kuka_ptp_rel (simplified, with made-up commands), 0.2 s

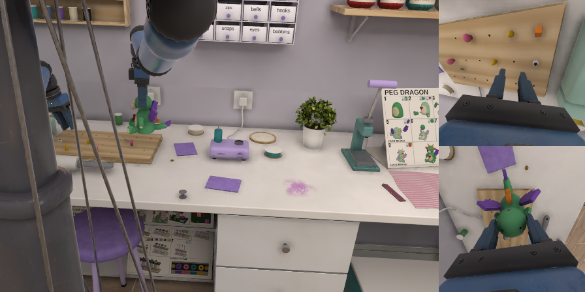R joints -32 60 38 2 -97 -80, 635 135 210, 0 3 -100, -93 -38 -1, 59. L joints 30 33 65 18 -97 -31, 592 427 89, 16 -26 -95, 9 96 -25, 29. Torso joints 676. Base. Camera -530 -437 626, 88 21 -42, 25 -97 4

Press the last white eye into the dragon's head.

R: PTP_REL {A1 -0.27, A2 -0.67, A3 0.81, A4 -0.61, A5 0.10, A6 -0.24}
R: GRIP(49.4)
L: PTP_REL {A1 -1.25, A2 -0.91, A3 -0.42, A4 -10.06, A5 4.34, A6 8.98}
